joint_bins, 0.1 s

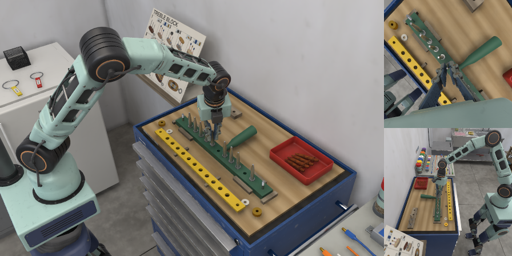R joints 48 35 41 101 -10 49 -72, 534 -85 86, 11 23 -97, 90 -43 0, 11. Torso joints 439. Base. Camera -55 -866 905, 43 65 -63, 81 -58 -6

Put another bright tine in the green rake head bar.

128 128 128 128 128 127 128 0 128 128 128 128
